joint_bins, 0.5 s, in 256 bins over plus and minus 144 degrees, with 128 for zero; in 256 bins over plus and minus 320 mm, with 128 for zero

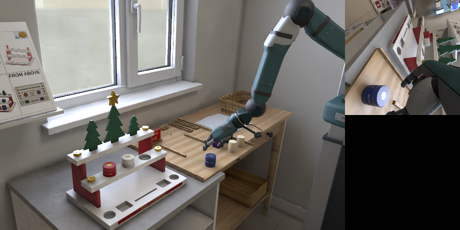R joints 51 48 122 -37 -46, 379 -417 896, -15 -51 -85, 96 -27 0, 38, tips 15 11 124, 15 83 126, 6 44 74. Torso joints 740. Base. Camera 1298 224 1439, -68 -65 -35, -70 72 3

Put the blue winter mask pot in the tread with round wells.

128 135 125 124 128 102 128 128 128 128 128 128 128 128 128 128 128 128 128
